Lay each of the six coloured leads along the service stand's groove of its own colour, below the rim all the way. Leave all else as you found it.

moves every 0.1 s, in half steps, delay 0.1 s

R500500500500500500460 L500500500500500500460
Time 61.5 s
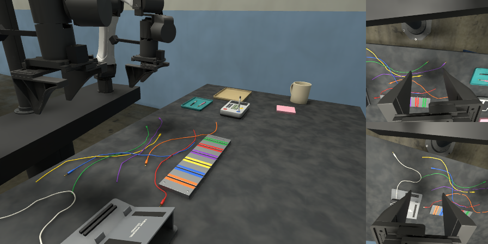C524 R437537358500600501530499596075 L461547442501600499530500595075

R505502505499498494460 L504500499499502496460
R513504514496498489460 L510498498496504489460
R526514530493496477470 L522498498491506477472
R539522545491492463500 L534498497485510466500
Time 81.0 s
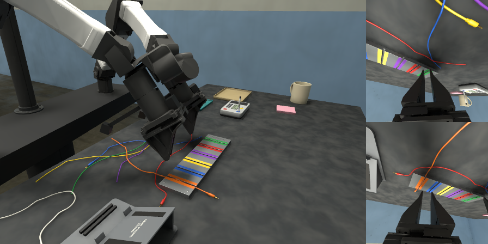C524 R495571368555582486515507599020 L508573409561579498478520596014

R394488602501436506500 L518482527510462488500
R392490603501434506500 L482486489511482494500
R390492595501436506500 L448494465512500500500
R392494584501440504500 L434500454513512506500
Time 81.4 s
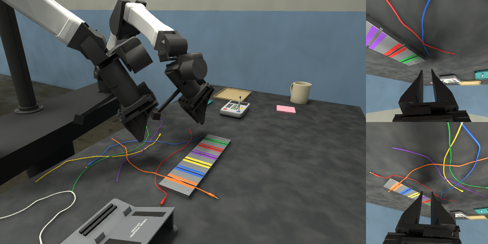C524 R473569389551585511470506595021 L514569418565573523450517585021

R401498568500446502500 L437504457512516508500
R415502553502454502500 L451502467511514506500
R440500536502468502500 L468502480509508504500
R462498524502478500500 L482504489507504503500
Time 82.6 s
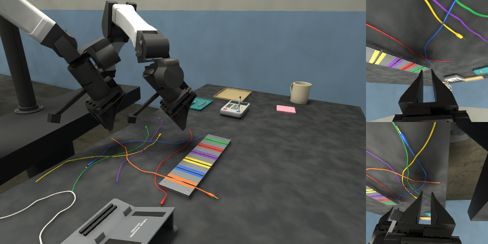C524 R449571404537587533428504570021 L500569409564574521461507592021

R488564480499478504500 L489548494500514500500
R489558488498486502500 L491548494500510502500
R493544493500492502500 L495534493
R495530497 L497530496
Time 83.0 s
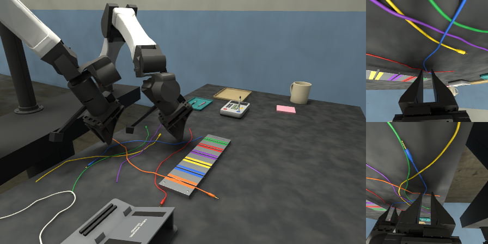C524 R447581401531588537419503559021 L498580408565574517469506595021

R498520498 L493532503
R498518498 L491532508
R495518497 L493530505
R495518497 L494528503
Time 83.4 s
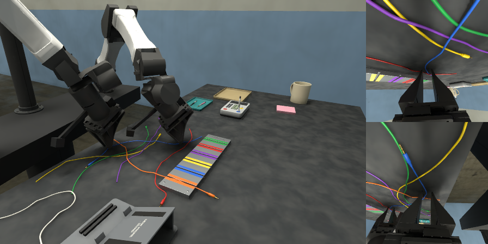C524 R447584401531587538419503559021 L499582408566574516469507595021

R496516499 L494528503
R496514499 L494530501
R496516499 L494532503
R495516497500500502497 L494534501503502504497
L494536503
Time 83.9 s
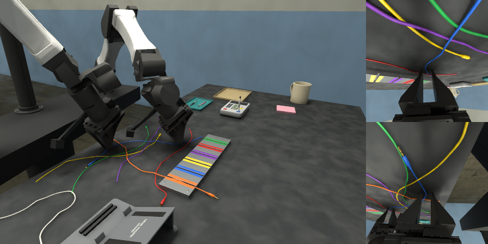C524 R447585401530587538419503559021 L499582408566573516469507595020

R496518499 L494536503503500504497
R494518499500498502497
L493536503503500504497
R493518497500500502497
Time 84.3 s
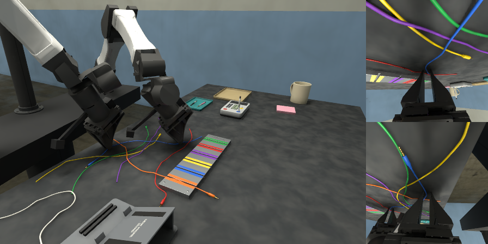C524 R447585401531587538419503559015 L499582408566573516469507595012

L495536505503500504497
R493518497500498502497
L493536503503500506497
R493518497498498502497
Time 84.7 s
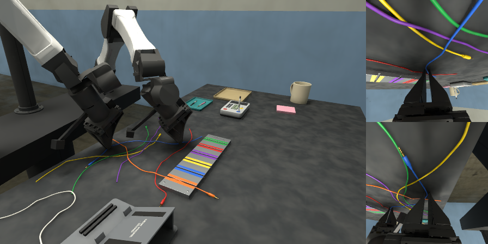C524 R447585401531587538419503559008 L499582408566573516469507595007

hold
hold
hold
L493536503503500506496
